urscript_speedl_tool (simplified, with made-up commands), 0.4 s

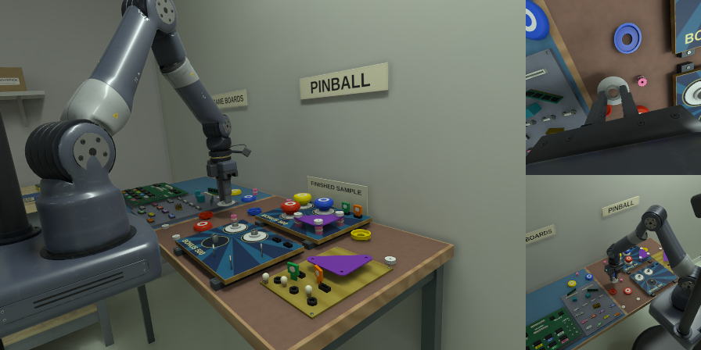R -141 264 954, 0 100 0, 58 0 -81, 26. Base. Camera 312, -2 21 98, 100 9 0

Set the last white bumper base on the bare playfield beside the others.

speedl(in_tool([-0.135, 0.186, -0.052, 0.00, 0.00, 0.00]), a=5)
rq_move(255)
set_base([0.000, 0.000, 0.000])
